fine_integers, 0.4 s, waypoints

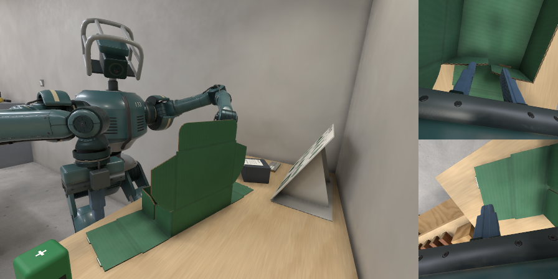R 463 -230 86, 2 0 -100, 4 100 0, 0. L 501 145 80, -1 -18 -98, -100 6 0, 44. Base. Camera 897 -364 360, -64 74 -22, 75 66 6
46339,-22984,8559,692,31208,45,0,50090,14473,8031,20607,-21851,1959,4372,0,0,0

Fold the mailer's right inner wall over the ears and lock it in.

47281,-26574,6074,698,31454,28,37,50241,14672,7032,20676,-21793,1753,4447,1,-7,-1
